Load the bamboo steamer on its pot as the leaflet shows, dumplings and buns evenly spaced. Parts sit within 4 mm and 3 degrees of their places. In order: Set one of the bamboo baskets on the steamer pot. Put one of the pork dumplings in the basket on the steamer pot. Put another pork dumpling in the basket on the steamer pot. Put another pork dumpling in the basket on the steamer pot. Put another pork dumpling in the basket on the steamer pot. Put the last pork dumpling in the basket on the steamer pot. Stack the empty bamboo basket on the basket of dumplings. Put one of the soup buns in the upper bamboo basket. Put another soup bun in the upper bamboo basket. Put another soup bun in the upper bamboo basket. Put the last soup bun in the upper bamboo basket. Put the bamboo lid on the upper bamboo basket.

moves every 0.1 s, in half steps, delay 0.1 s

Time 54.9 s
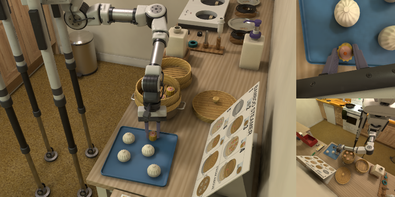C540 R499737477500596474400500500032e505654577

R500434500
R500414502
R502398510
R505398523500502500500
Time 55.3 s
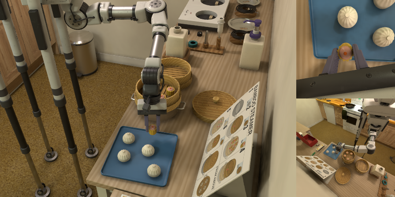C540 R499725477500596474400500500031e505648579

R509406546500504500500
R512420567502508500500
R516438585502510500500
R516454593500512500500
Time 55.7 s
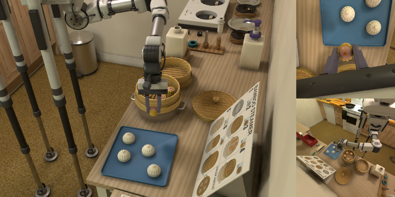C540 R501706485500597474400501503031e504637589

R517470602500512502500
R519480604500512502500
R518488606500512500500
R518494608500512500500
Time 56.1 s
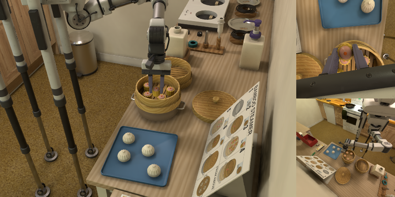C540 R504699505497596474401500511031e502635610

R518502608502512500500
R519508604502512500500
R517512591500510500500
R513514577500508500500
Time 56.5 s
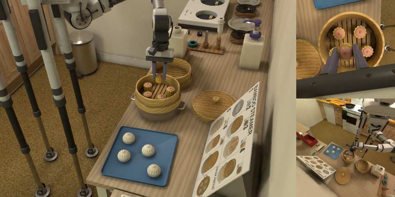C540 R507699527495597474402501519031e495636630

R508516554502506500500
R505516533502504500500
R502510514
R501504506
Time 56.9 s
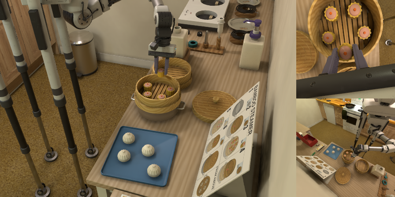C540 R509702538494597475403500524031e490639640

hold
hold
hold
R500516500
R500534500
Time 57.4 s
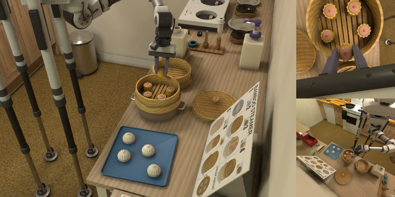C540 R509703540494597475403500524031e489639641

R500550500
R500552500
R500548500
R500540500
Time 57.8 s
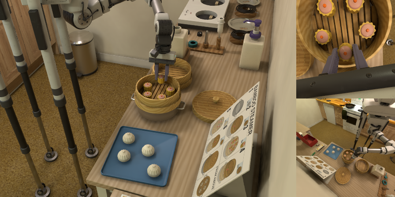C540 R509712540494597475403500524031e490643641

R500532500
R500524500
hold
hold
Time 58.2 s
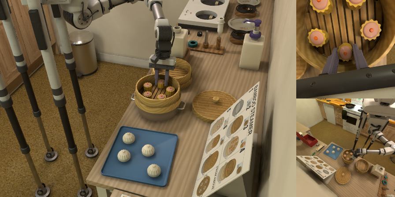C540 R510718540494597475403500524031e491647640

hold
R500500500500500500515
hold
hold
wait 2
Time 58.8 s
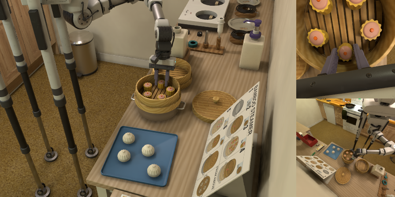C540 R510718540494597475403500524042e491647640

hold
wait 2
R500484500
R500464500
R502434502e493474505
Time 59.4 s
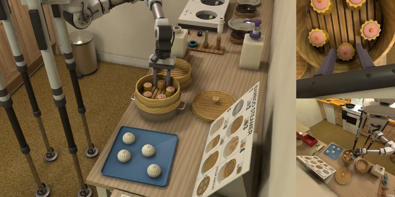C540 R510716540494597475403500524046e491647640

R499418506500496500500e488468510
R497438522498484502500e475472529
R492472537496472501500e463482545
R493496549494464501500e453494556
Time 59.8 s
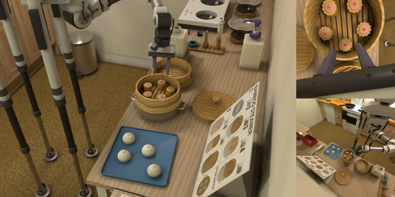C540 R509704543496596474401500517046e488641643

R492504551494464501500
R492508551494464501500
R493512549494464499500
R492514551494462499500
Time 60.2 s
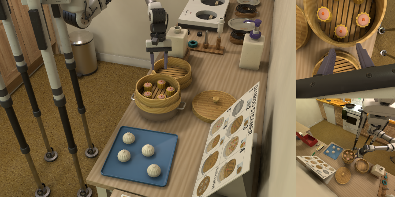C540 R507704553503595469400500491046e478640654

R492516551494464499500
R492520551494464499500
R493524549496464499500
R493526544496468499500
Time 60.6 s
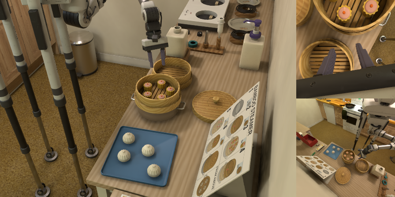C540 R506708563512594467406500466046e467640664

R496528538496474497500
R498528528496482497500
R498526516498488500500
R499516506
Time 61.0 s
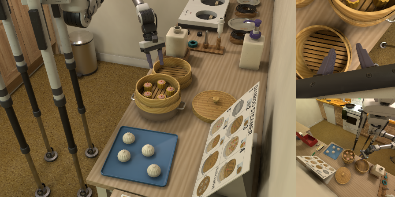C540 R505714570519593467413500451046e458643669

R500506502
hold
hold
R500516500
R500532500
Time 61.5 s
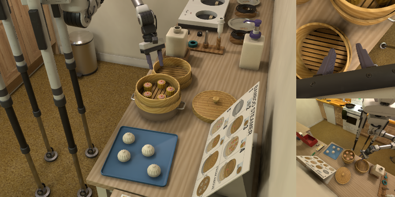C540 R505715571519593468414500450046e457644670

R498548500
R498554500
R498552498
R500544500
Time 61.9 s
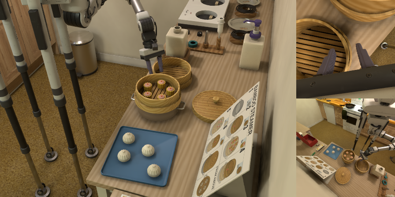C540 R505725571519593468414500450046e459648670

R500534500
R500524500
hold
hold
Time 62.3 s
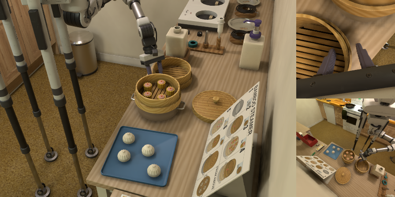C540 R505731571519593468414500450046e460653669

hold
R500500500500500500460
R500500500500500500460
R500500500500500500460
hold
R500500500500500500460
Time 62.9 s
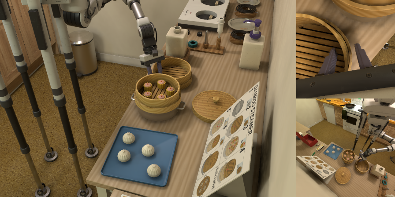C540 R505731571519593468414500450034e460653669

hold
hold
hold
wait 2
R500482500
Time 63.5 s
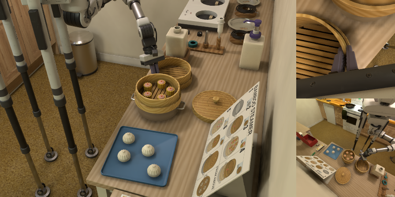C540 R505731571519593468414500450006e460653669

R500460500
R502426500
R500402500
R500388498500498498500
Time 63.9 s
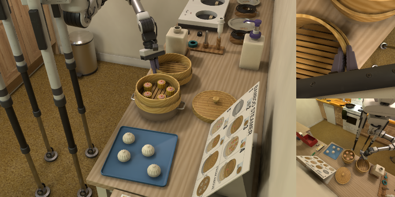C540 R505721571518593468414499449006e459649670

R504388488500492498500
R506400471500480498500
R509416453500470498500
R511440441500464498500
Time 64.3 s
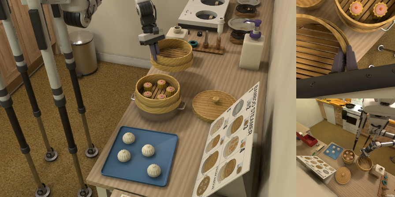C540 R505700567522593470419500441006e458636668

R511458439500462500500
R511470439500462500500e570480440
R511476441500462498500e570492438
R511484441500462498500e571496432
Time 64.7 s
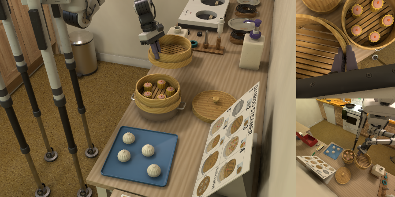C540 R507692554529593477437500422006e470626657

R511486441500460498500e570502426
R509490441500460498500e566500421
R509494441500462498500e557490416
R509496441500462498500e557502414
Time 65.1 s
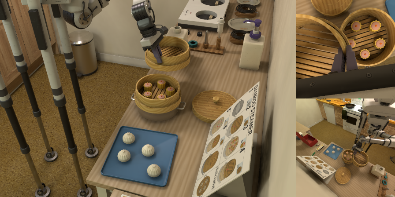C540 R510689542535593486461500408006e484627642

R509498441500462500500e554514411
R509500441500462500500e546504410
R509502443502462498500
R506504448502466498500
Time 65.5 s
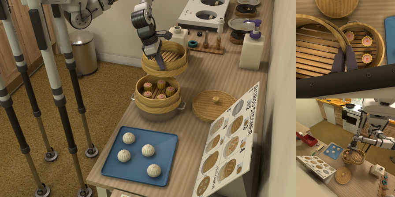C540 R512689530537593495487500401006e495628625

R505508456502470498500
R505510468500478500500
R503508478500486500500
R501506490
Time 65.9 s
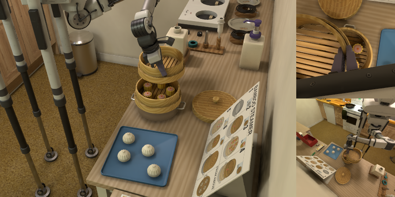C540 R513691522538593503507500400006e499626610

R498502498502498500500
hold
hold
R500498500
R498500490
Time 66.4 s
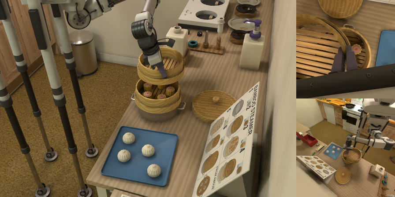C540 R513692521538593504509500400006e500626608

R494502471
R489506452502500500500
R485508435
R484514435502502500500
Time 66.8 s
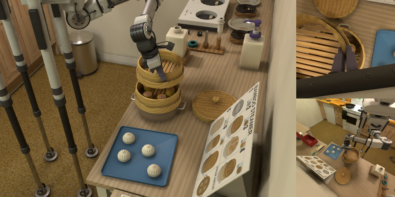C540 R511692515537593504509501400006e501627602

R486522443502502500500
R489530464
R494534483
R499532496
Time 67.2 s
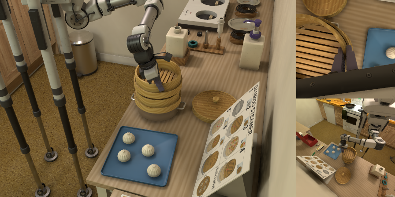C540 R509697504537593504508501400006e502629590

R500526500
R500516500
R498508502502500500500
hold
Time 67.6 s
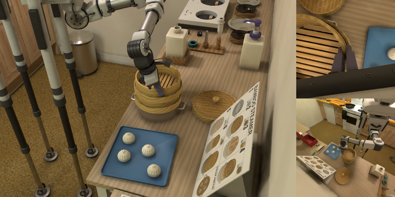C540 R509702504537593504508501400006e503632589

hold
R500500500
R500500500500500500524
hold
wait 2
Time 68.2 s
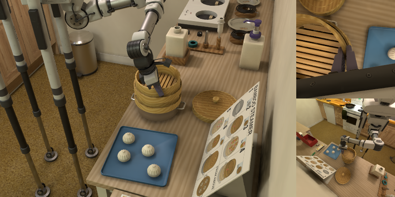C540 R509702504537593504508501400008e503632589

hold
hold
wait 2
R502484500500500500530
R502462498
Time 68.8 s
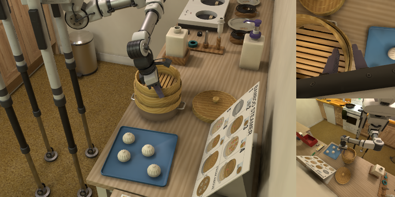C540 R509702504537593504508502400030e503632588

R501434492500504500500
R499422478500508500500
R496444449500520498500
R490482418501530496500
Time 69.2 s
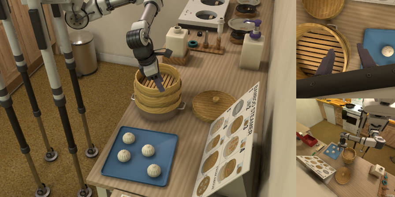C540 R509689501537593503504501400058e502627588

R489514401499538496500
R487532399498538498500
R489544401498540498500
R487550399499540496500
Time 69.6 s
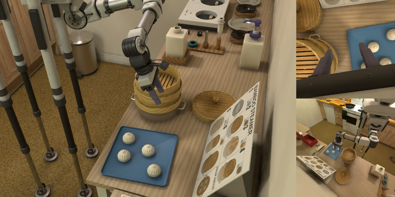C540 R507692482539592493479501402060e501629576

R487554399497540495500
R487556399497538495500
R487562401496538497500
R486564403496538497500
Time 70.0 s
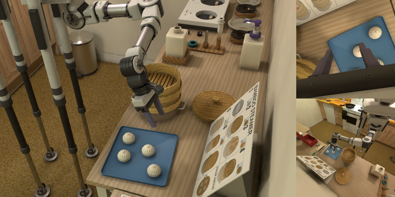C540 R505703462538591481453501412060e500637562

R488566403496538497500
R488566407496536497500
R488564417496532497500
R490556434496528497500
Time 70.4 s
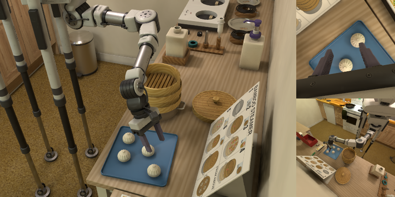C540 R502716443533590471433501426060e495647549

R493544454496520497500
R496532471498512500500
R498518486
hold
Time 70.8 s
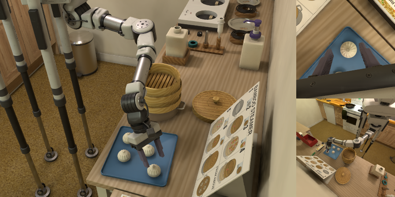C540 R501724434530589466424500435060e492654542

hold
hold
R502518500
R502536500
R500548500
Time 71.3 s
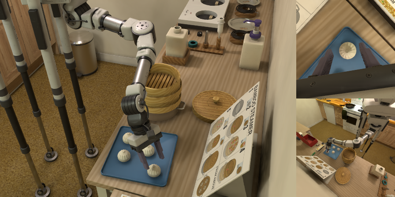C540 R501726434529589466424500435060e491655541

R498546500
R498540500
R500528500
R500516500
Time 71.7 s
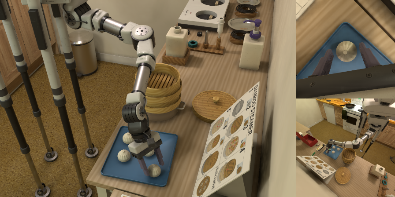C540 R501735434529589466424500435060e491660540

hold
hold
hold
R500498500500500500483
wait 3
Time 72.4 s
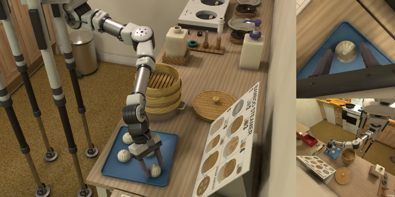C540 R501736434530589466424500435060e490661540

hold
hold
hold
hold
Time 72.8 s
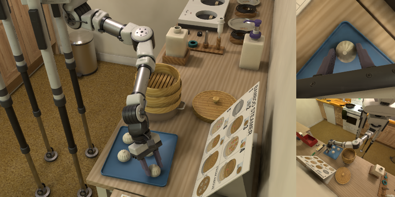C540 R501736434529589466424500435046e490661540

hold
hold
R500484500
R500462502
R503432509
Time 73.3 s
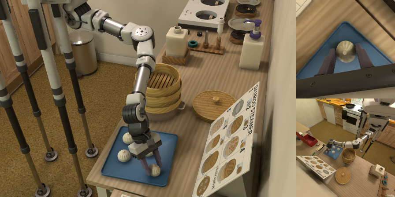C540 R501734434529589466424500435044e491661540

R505416523
R507410548500498500500
R509420572500496500500
R513428587500496500500
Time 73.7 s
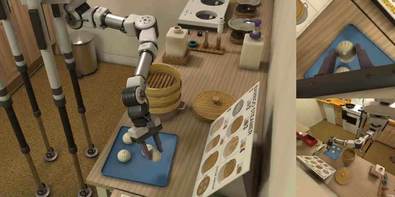C540 R502718440530589466425500434044e494652546

R515434591500496500500
R514436593502496500500
R514440597502496502500
R515442599500494502500
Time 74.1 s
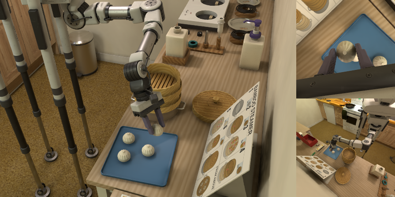C540 R504704459531589467426501432044e501642563

R515446599
R515448601502496500500
R515450601502496500500
R517452604502494500500
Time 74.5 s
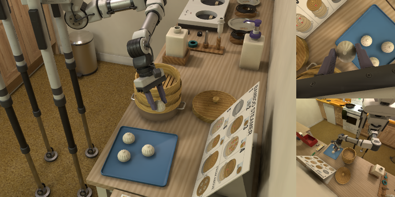C540 R507694479532589468428500430044e503634583

R516458606500494502500
R516462608500494502500
R516470608
R516486597502496500500
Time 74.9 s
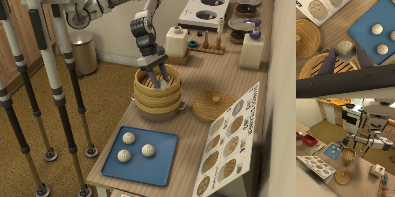C540 R510685500533589469431500427044e501629605

R514504581502496500500
R508520552
R504524527500498500500
R501518508
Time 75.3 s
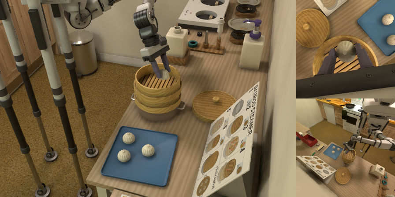C540 R512687515533589470432500426044e497629621

hold
hold
hold
R500516500
R500534500
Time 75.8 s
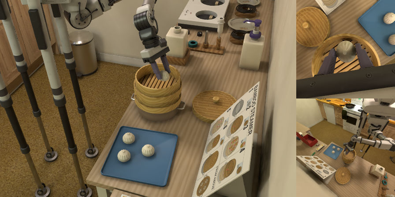C540 R512688515534589470433500426044e497630622

R498550498
R498552498
R498548500
R500540500
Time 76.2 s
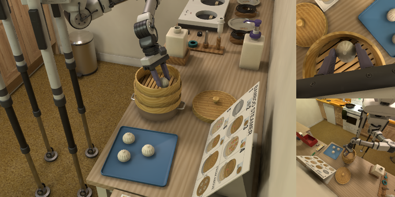C540 R512698515533589470433500426044e498634621

R500532500
R500522500
R500512500
hold
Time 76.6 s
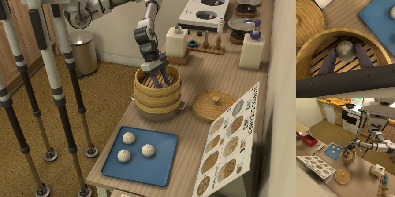C540 R512704515534589470433500426044e499637621

R500500500
hold
hold
R500500500500500500516
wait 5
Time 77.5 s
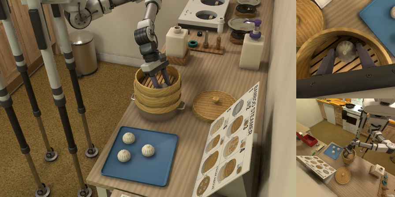C540 R512704515534589470433500426056e499638621

hold
hold
R500482500
R502460500
R502430500
